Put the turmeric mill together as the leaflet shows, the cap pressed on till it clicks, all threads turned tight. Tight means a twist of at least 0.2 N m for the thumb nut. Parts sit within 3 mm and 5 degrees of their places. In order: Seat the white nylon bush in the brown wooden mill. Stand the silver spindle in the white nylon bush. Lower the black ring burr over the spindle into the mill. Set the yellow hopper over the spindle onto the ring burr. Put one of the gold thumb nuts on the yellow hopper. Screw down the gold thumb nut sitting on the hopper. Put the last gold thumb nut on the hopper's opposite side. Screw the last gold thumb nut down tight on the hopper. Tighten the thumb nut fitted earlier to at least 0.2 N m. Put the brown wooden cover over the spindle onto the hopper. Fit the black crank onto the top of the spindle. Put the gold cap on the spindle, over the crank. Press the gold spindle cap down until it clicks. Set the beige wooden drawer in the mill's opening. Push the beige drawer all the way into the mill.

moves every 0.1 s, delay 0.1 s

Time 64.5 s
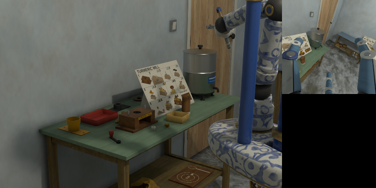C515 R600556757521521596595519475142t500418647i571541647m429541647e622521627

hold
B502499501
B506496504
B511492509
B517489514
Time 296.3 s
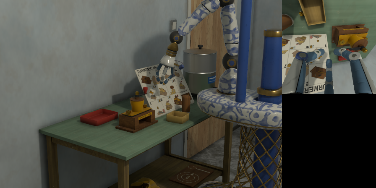C515 R529631804471596501413475458029t500478646i519512647m480512647e608518800

R517515506509470496500
R517516505508469495500
R517517504507469493500
R517517503506470491500
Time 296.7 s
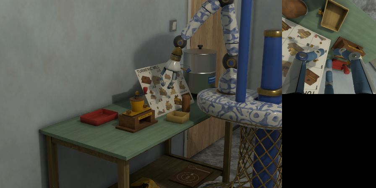C515 R537638807476597502442487420029t500478646i519512647m480512647e608518801

R518518504505470490500
R518518503504470490500
R518519503502470489500
R518520502500471488500
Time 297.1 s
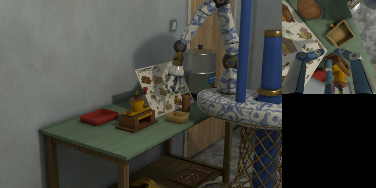C515 R545646808489599501483499401029t500478646i519512647m480512647e602520805

R519523502499471488500
R520525501498470488500
R519527501497473490500
R515527501497478494500
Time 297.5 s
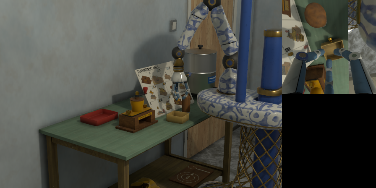C515 R554656809507600498528496404029t500478646i519512647m480512647e591524811

R509522500498486497500
R504515499500494499500
R501508500
hold
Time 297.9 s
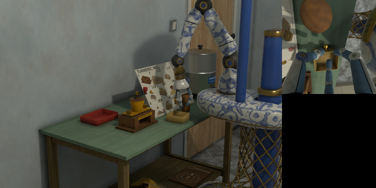C515 R558666809514599498549491413029t500478646i519512647m480512647e582530816

hold
hold
hold
R498505499
R496511497
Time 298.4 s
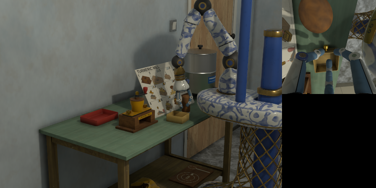C515 R558666809514599498549492413029t500478646i519512647m480512647e581530816

R496518497500501500500
R497521497
R498517498
R499510500
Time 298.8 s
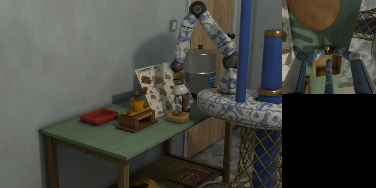C515 R557674807514599498548491413029t500478646i519512647m480512647e574535816

R500504500
hold
hold
Rt500502500i498498500m503498500
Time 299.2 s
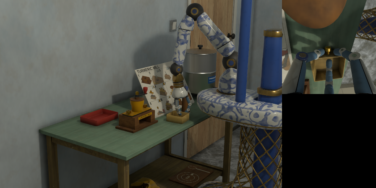C515 R556676807514599498548491413029t500478646i519512647m480512647e571537816

Rt500505500i496497500m505497500
hold
Rt500505500i496497500m505497499
Rt500505500i496498500m505497499
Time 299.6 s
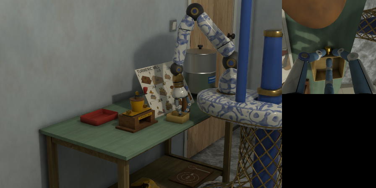C515 R556676807514599498548492413020t500482646i516509647m485509647e571537816

Rt500505500i496498500m505497500
Rt500505500i495498500
Rt500505500i495497500m504497500
Rt500505500i495497500m505497500
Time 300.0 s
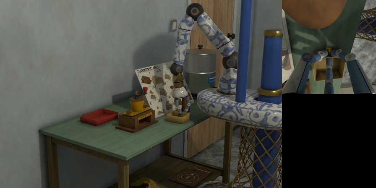C515 R556676807514599498548492413009t500488647i511507647m489506647e571537816

Rt500502499i499499499m502499499
Rt500510494i487492491m513492491
Rt500520488i475486481m524486481
Rt500523485i472483477m528484477
Rt500518489i481488486m523486483
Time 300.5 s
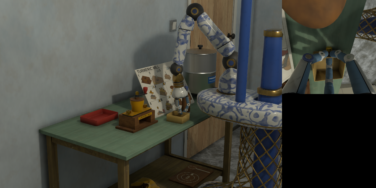C515 R556676807514599498548492413004t500490646i507505645m491505646e571537816

Ri482490487
Rt500517490m523486483
Rt500517489i481490486m524486482
R500499500t500518489i480489485m525485481
R499492500500501500500t500519488i479489484m525485480
R498483498500503500500
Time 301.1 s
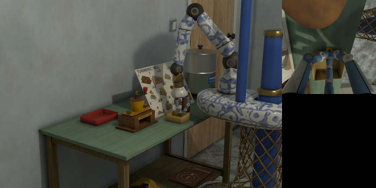C515 R556676807513599498548492412000t500491646i505502643m492506646e571537816

R492473492500507503500i478489483m526484479
R485466486500512506500t500520487m527484478
R480463479499518510500t500522485i475487480m529482475
R478462475498522513500t500523484i474487478m530482473
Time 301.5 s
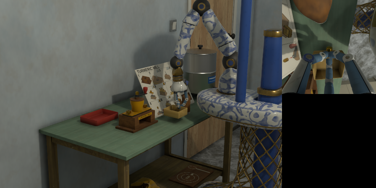C515 R552665804508600497538494408000t500492645i505502643m492506646e581529813

R479464471497524513500
R481466468495526511500m530482474
R483468464494528507500
R488471460493528502500
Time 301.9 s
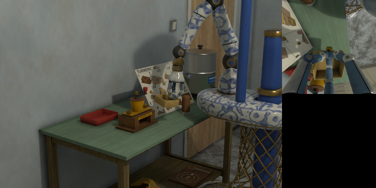C515 R543649791488599494503495400000t500492645i505502643m492505646e597521804

R496478456492528498500
R503486453491529496500
R507499452492528494500
R505511454493527492500
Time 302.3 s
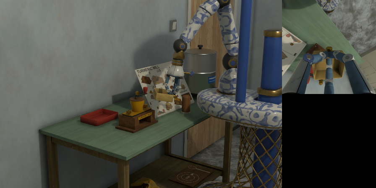C515 R540639772486598490461485409000t500492645i505502643m492505646e603519797

R495522460494525489500
R484529469495523488500
R476536480496522488500
R473540489496520490500
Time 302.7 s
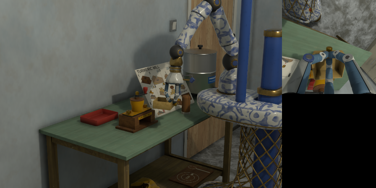C515 R539647755496599486427488433000t500492645i505502643m492505646e587525793

R476539498497516493500
R482535504499511495500
R490525505499506498500
R495515504
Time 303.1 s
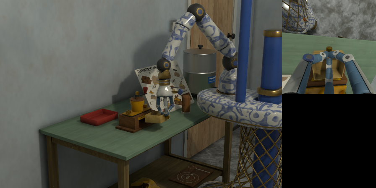C515 R529663752505598483412496453000t500492645i505502643m492505646e568538790

R498506503
R499502502
hold
hold
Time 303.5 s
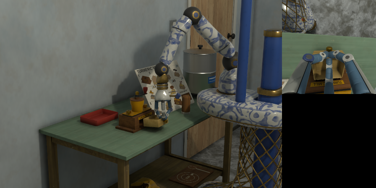C515 R528667753505598482411496454000t500492645i505502643m492505646e565540791

hold
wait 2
R497506502503498503500
R494513505506496506500
R495513504506497506500
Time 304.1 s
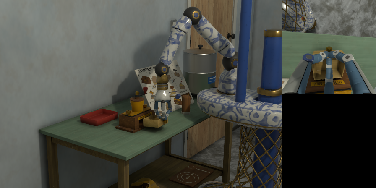C515 R527669754503599483412495453000t500492645i505502643m492505646e564541790

R496510503504499504500
R496506504
R495502505
R498500505500501501500
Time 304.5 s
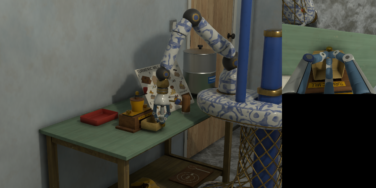C515 R525673755498599489414493450000t500492645i505502643m492505646e563543785

R501500504500502501500
R499499500500505500500
R494499497500508500500
R490500500
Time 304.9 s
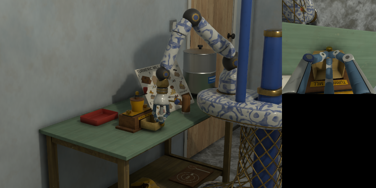C515 R524673757496599489412492454000t500492645i505502643m492506646e563542785

R488500505501502501500
R486500510
R486501511
R491501507500499501500
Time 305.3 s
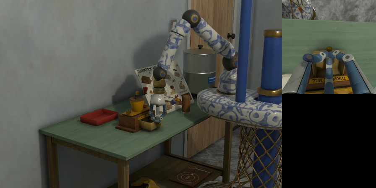C515 R519674758495599491409492458000t500492645i505502643m492505646e562544785

R497500502
hold
hold
Rt500522485i475487479
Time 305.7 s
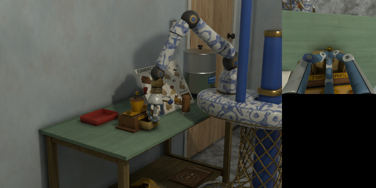C515 R516674760495599491410491458000t500492645i505502643m492505646e561545786

Rt500515490i482491486m522486482
Rt500502497i497500497m507495494
Rt500492501i508506503m495502500
Rt500491502i510508504m493503501
Rt500491502i511509505m493503501
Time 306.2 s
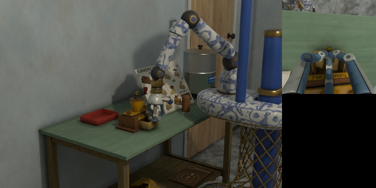C515 R516674760494599491410491458006t500487645i507503643m489506646e561544786

Ri510507504m496502501
Rt500497501i508505503m499501500
Rt500500501i503501501
Rt500502500i498498499m501500500
